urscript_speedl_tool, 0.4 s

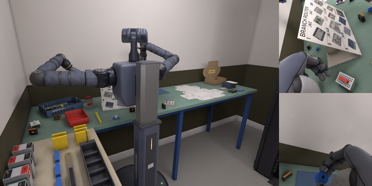R 20 220 1636, 0 100 0, -4 0 100, 18, tips 15 30 124, 23 64 125, 6 62 125, -10 43 56, -22 42 51. L -470 318 1216, 0 100 0, -82 0 -57, 30, tips 16 -24 125, 24 -70 125, 6 -69 126, -10 -40 66, -21 -39 59. Base. Camera 547, 0 31 95, 100 -1 0

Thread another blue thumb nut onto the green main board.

speedl(in_tool([0.001, 0.002, 0.001, 0.00, 0.00, 0.00]), a=5) # right
rq_move(246) # right
set_thumb([0.000, 0.000, 0.000]) # right
set_index([0.000, 0.000, 0.000]) # right
set_middle([0.000, 0.000, 0.000]) # right
set_ring([0.000, 0.000, 0.000]) # right
set_little([0.000, 0.000, 0.000]) # right
speedl(in_tool([-0.002, 0.000, 0.000, 0.00, 0.00, 0.00]), a=5) # left
rq_move(175) # left
set_thumb([0.000, 0.000, 0.000]) # left
set_index([0.000, 0.000, 0.000]) # left
set_middle([0.000, 0.000, 0.000]) # left
set_ring([0.000, 0.000, 0.000]) # left
set_little([0.000, 0.000, 0.000]) # left
set_base([-0.044, 0.000, 0.000])
